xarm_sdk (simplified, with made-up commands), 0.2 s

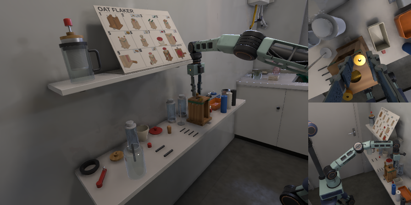R 682 -59 181, -1 0 -100, -21 -98 0, 34. Base. Camera 136 790 480, 71 -62 -33, -68 -73 -11
arm.set_servo_cartesian([682.4, -58.6, 181.1, 179.8, 0.6, -12.1])
arm.set_gripper_position(209)
base.move(0.0, 0.0, 0.0)

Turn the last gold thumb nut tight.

arm.set_servo_cartesian([682.8, -58.9, 181.2, 179.7, 0.3, -10.4])
arm.set_gripper_position(223)
base.move(0.0, 0.2, 0.0)
